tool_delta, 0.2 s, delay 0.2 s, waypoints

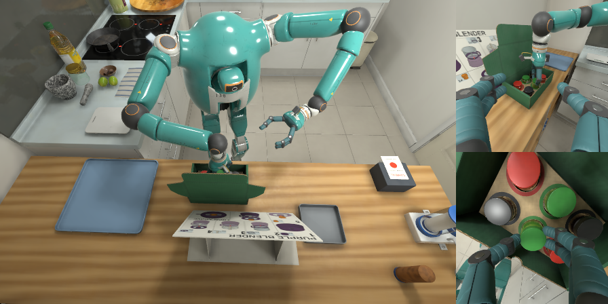R -46 816 403, 0 100 1, -78 0 -62, 33, tips 0 -25 145, 12 24 146, -12 26 146. L 161 663 496, -83 21 -51, -52 -1 85, 84, tips 0 51 145, 12 -50 146, -12 -50 147. Base. Camera 882, -1 85 53, 100 1 0

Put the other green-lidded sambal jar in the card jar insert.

R500500511500500500485t500514496i500491497m500488497 L500500500500500500501t500500500i500500500m500500501 B500500500
